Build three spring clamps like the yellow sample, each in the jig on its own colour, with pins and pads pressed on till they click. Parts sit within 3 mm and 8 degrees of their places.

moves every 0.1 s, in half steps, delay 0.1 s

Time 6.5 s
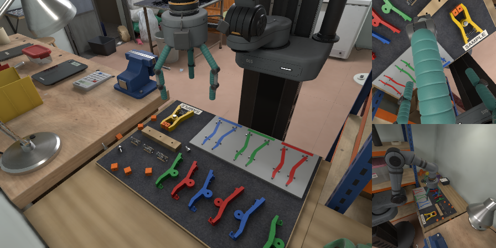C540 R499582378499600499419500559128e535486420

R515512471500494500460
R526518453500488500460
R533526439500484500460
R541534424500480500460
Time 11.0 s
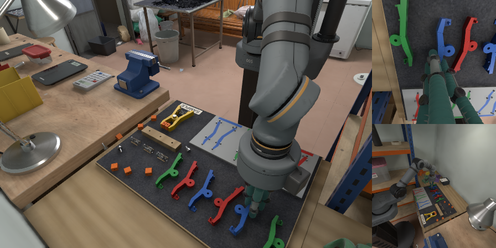C540 R533619317500600499401500486016e543514366

R491478600
R490486620
R489492627
R490498631
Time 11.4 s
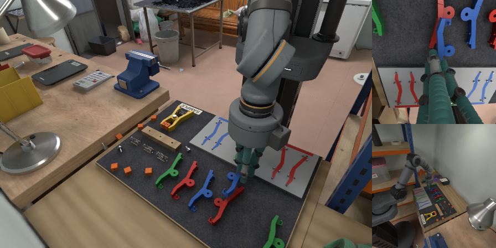C540 R531616337499600498401499486016e542503377

R491502634
R489506632
R490510625
R492514611
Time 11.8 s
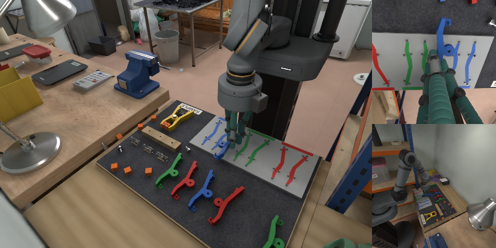C540 R529616365499600498401499486016e539493395

R494522578e475500531
R497528546e471512514
R498520523e482512505
R499506507e493504502
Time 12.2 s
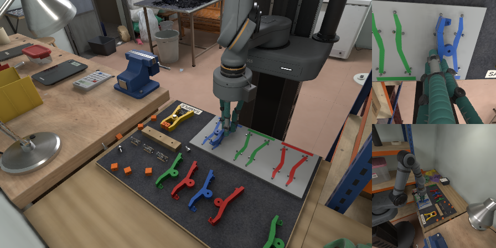C540 R527621381499600500401499486016e534492402

Re499500501
hold
hold
R500504497500498500500
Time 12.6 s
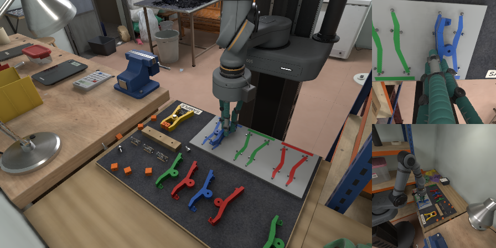C540 R528621381500600500401500486016e533493403

R500508497
R500510497500498500500
R500508500
R500508500e496508502
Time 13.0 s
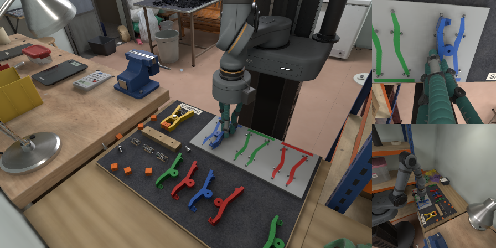C540 R527623380500600500401500485016e533494401

R500508500
hold
hold
hold
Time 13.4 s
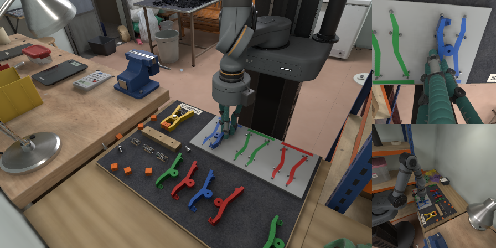C540 R527624380500600500401500485016e532495401

R501500501500500500510
R500500500500500500509
R500500500
hold
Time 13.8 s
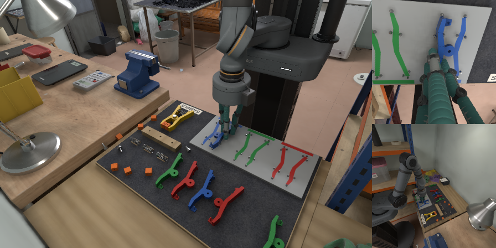C540 R528624380500600500401500485025e532495401

hold
hold
R500488500
R500474500e502486534
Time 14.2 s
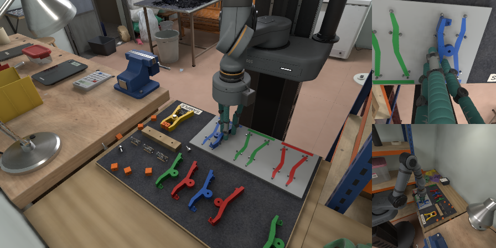C540 R528624381500600500401500485025e532495401

R500462500e503484548
R497460500500504500500e501486547
R488474495500526500500e493494534
R474488490500552500503
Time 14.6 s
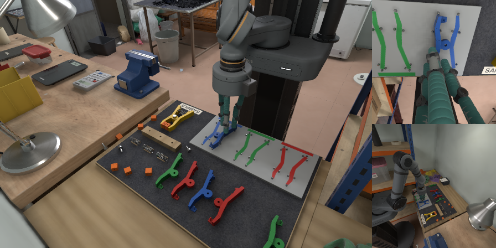C540 R527616380499600499401499489025e533492409

R451496483501572499500
R431498476500582500500
R416500471500586500500
R410500468499588501500
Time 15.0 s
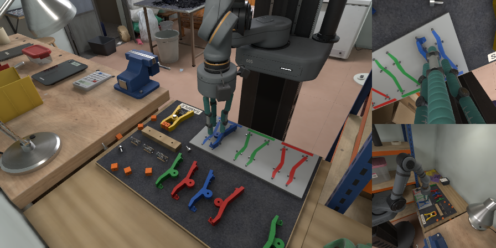C540 R515615376500600500410500543028e527493410

R406504467499588501500
R406506467500586503500
R405506469500586503500
R408508468500586503500
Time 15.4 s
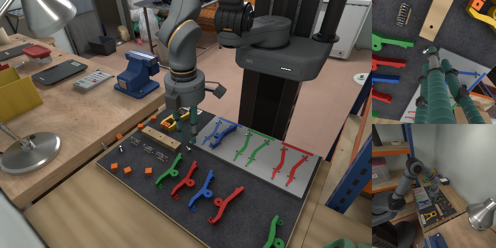C540 R495616369501600500456500590028e517499405

R416512471500580503500
R429516474500572503500
R448518480497556503500
R467518486497538503500
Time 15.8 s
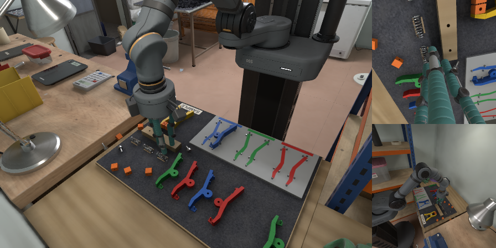C540 R477619364501600500513499599028e506507399

R484512494500520503500
hold
hold
hold
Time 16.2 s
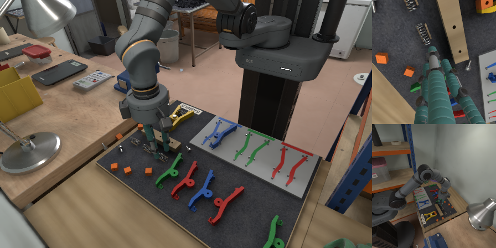C540 R474621363500600500526500597028e504510397

R499500499499488501500
R497502497499476501500
R499504499500472500500
R497506500499476499500
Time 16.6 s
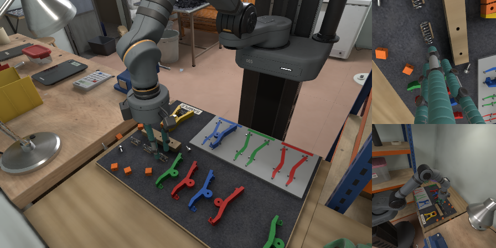C540 R474621362499600500515501599028e504510397

R497516500499484499500
R500524500
R501520499
R500510500
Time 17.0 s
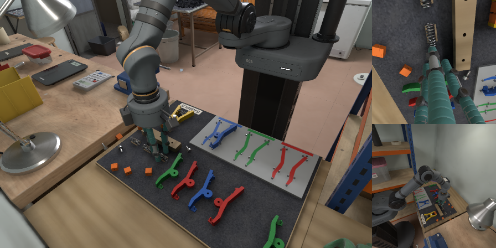C540 R474625362500600499505501600028e502512397

hold
hold
R500500500500500500481
hold
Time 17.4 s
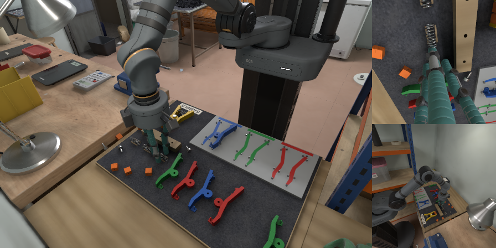C540 R473625362500600499505501600028e502512396

hold
hold
hold
hold
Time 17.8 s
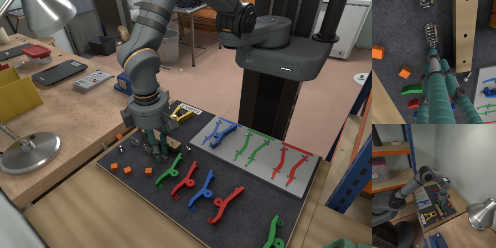C540 R474625362500600499505501600019e502512396

hold
hold
hold
hold
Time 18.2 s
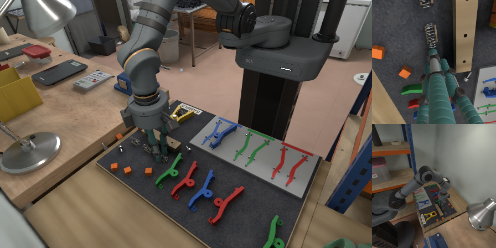C540 R474625362500600499505501600018e502512396

R500492500
R500482500
R500476500
R504472501
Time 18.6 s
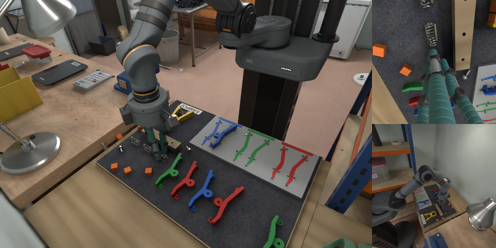C540 R473623362500600499505501600018e503511397

R523464513500502500500
R548460527500504500500
R575466543501504499500
R592476553503504500500
